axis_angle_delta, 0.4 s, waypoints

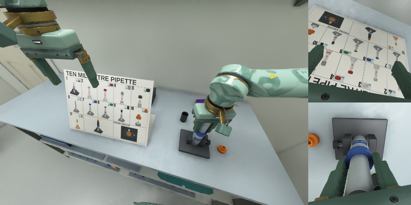R 415 -155 131, 0 0 -100, -9 100 0, 41. L 413 261 320, 0 0 -100, 1 100 0, 110. Base. Camera 186 9 485, 71 7 -70, 10 -99 0

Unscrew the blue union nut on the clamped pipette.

right position: 0.0 0.0 0.0; rotation: -0.25 -0.06 -0.97 0.2; gripper: 5.2
left position: 0.1 0.0 -0.1; rotation: 0.07 -0.14 0.99 0.5
base: 0.0 0.0 0.0
